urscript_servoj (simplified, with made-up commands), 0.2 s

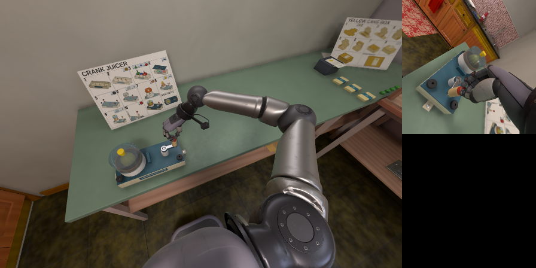R joints 85 53 92 105 -66 -56 -48, 455 -48 150, 4 7 -100, 0 100 7, 0, tips 12 31 104, 20 46 105, 5 42 101, -8 34 54. Torso joints 828. Base. Head -22 55. Camera 114 -30 631, 53 -21 -82, -37 -93 0
servoj([1.4880, 0.9325, 1.6002, 1.8334, -1.1487, -0.9860, -0.8309])
rq_move(255)
set_thumb([0.012, 0.031, 0.104])
set_index([0.020, 0.046, 0.105])
set_middle([0.005, 0.042, 0.101])
set_ring([-0.008, 0.034, 0.054])
set_torso([0.828])
set_base([0.000, 0.000, 0.0000])
set_head([-0.3829, 0.9585])

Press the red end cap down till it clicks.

servoj([1.4731, 0.9233, 1.5904, 1.8234, -1.1521, -0.9787, -0.8393])
set_thumb([0.013, 0.039, 0.102])
set_index([0.020, 0.044, 0.104])
set_middle([0.005, 0.044, 0.103])
set_ring([-0.008, 0.034, 0.052])
set_base([0.000, 0.000, 0.0004])
set_head([-0.3812, 0.9570])
